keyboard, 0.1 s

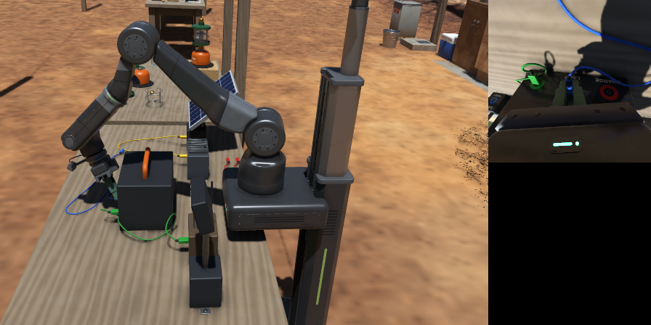R -365 807 1322, 45 88 -17, -11 24 96, 12. Base. Camera 864, 3 45 89, 100 -6 0

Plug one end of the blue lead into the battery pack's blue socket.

> d1 f1 x11
